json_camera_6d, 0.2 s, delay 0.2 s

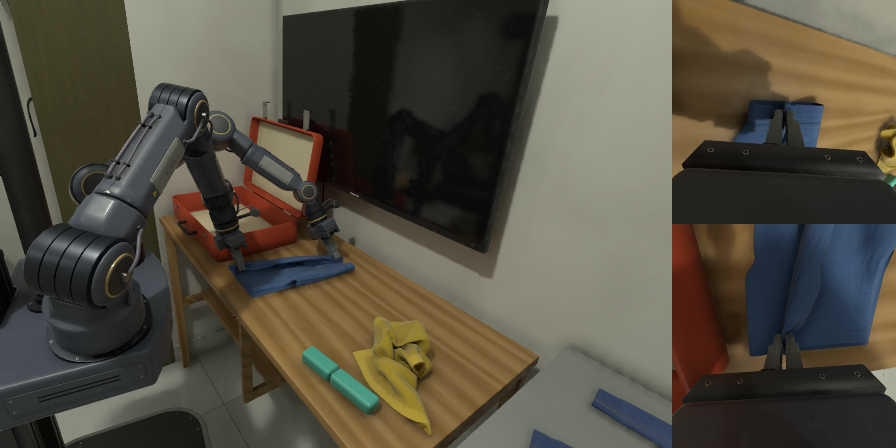R -284 124 1096, 17 89 43, 57 27 -78, 5. L -4 101 1189, 41 89 18, 54 -7 -84, 5. Base. Camera 581, 6 -92 -39
{"right": {"position": [-0.284, 0.124, 1.096], "rotation": [0.803, -0.376, 0.463, 0.572, 0.268, -0.775], "gripper": 0.005}, "left": {"position": [-0.004, 0.101, 1.189], "rotation": [0.740, -0.442, 0.508, 0.535, -0.071, -0.842], "gripper": 0.005}, "base": [0.000, 0.000, 0.000]}

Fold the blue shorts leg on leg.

{"right": {"position": [-0.292, 0.122, 1.092], "rotation": [0.798, -0.380, 0.468, 0.578, 0.264, -0.772], "gripper": 0.024}, "left": {"position": [-0.006, 0.098, 1.188], "rotation": [0.736, -0.446, 0.510, 0.536, -0.077, -0.841], "gripper": 0.024}, "base": [0.000, 0.000, 0.000]}
